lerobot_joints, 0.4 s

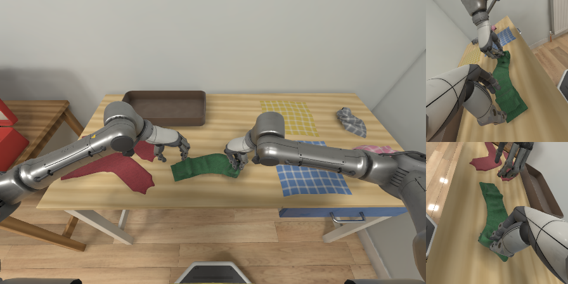R joints 44 47 -64 126 50 -70 22, 501 -93 883, -10 -18 -98, 48 85 -20, 0, tips 17 39 135, 25 54 136, 6 55 136, -11 52 131. L joints 32 53 -42 129 68 -67 -7, 507 144 927, 0 1 -100, -29 96 1, 52, tips 13 -17 134, 25 -85 136, 7 -85 135, -12 -85 131. Torso joints 773. Base. Head 0 50. Camera 132 0 1467, 64 0 -77, 0 -100 0
{"right_j1.pos": 44.2, "right_j2.pos": 47.4, "right_j3.pos": -63.6, "right_j4.pos": 126.0, "right_j5.pos": 50.3, "right_j6.pos": -70.0, "right_j7.pos": 21.7, "right_grip.pos": 0, "right_thumb_x.pos": 16.6, "right_thumb_y.pos": 39.3, "right_thumb_z.pos": 135.1, "right_index_x.pos": 24.9, "right_index_y.pos": 54.3, "right_index_z.pos": 135.8, "right_middle_x.pos": 5.9, "right_middle_y.pos": 55.1, "right_middle_z.pos": 135.8, "right_ring_x.pos": -11.5, "right_ring_y.pos": 51.6, "right_ring_z.pos": 131.0, "left_j1.pos": 32.2, "left_j2.pos": 53.1, "left_j3.pos": -41.8, "left_j4.pos": 128.6, "left_j5.pos": 67.5, "left_j6.pos": -66.7, "left_j7.pos": -7.0, "left_grip.pos": 50, "left_thumb_x.pos": 13.1, "left_thumb_y.pos": -16.8, "left_thumb_z.pos": 133.8, "left_index_x.pos": 25.2, "left_index_y.pos": -84.8, "left_index_z.pos": 135.7, "left_middle_x.pos": 6.7, "left_middle_y.pos": -84.7, "left_middle_z.pos": 135.5, "left_ring_x.pos": -11.7, "left_ring_y.pos": -85.1, "left_ring_z.pos": 131.0, "t1.pos": 773.3, "forward.pos": 0.0, "left.pos": 0.0, "turn_left.pos": 0.0, "pan.pos": 0.1, "tilt.pos": 50.1}

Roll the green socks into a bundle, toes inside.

{"right_j1.pos": 55.2, "right_j2.pos": 39.4, "right_j3.pos": -68.1, "right_j4.pos": 117.7, "right_j5.pos": 61.4, "right_j6.pos": -83.7, "right_j7.pos": 22.1, "right_grip.pos": 0, "right_thumb_x.pos": 18.5, "right_thumb_y.pos": 57.1, "right_thumb_z.pos": 129.1, "right_index_x.pos": 22.6, "right_index_y.pos": 44.6, "right_index_z.pos": 132.2, "right_middle_x.pos": 5.7, "right_middle_y.pos": 49.6, "right_middle_z.pos": 133.0, "right_ring_x.pos": -11.5, "right_ring_y.pos": 51.8, "right_ring_z.pos": 130.9, "left_j1.pos": 32.2, "left_j2.pos": 53.1, "left_j3.pos": -41.8, "left_j4.pos": 128.7, "left_j5.pos": 67.5, "left_j6.pos": -66.6, "left_j7.pos": -7.1, "left_grip.pos": 50, "left_thumb_x.pos": 12.9, "left_thumb_y.pos": -16.1, "left_thumb_z.pos": 133.9, "left_index_x.pos": 25.3, "left_index_y.pos": -84.0, "left_index_z.pos": 135.2, "left_middle_x.pos": 6.1, "left_middle_y.pos": -84.2, "left_middle_z.pos": 135.0, "left_ring_x.pos": -11.7, "left_ring_y.pos": -84.7, "left_ring_z.pos": 131.7, "t1.pos": 773.3, "forward.pos": -0.1, "left.pos": 0.0, "turn_left.pos": 0.0, "pan.pos": 0.1, "tilt.pos": 50.1}
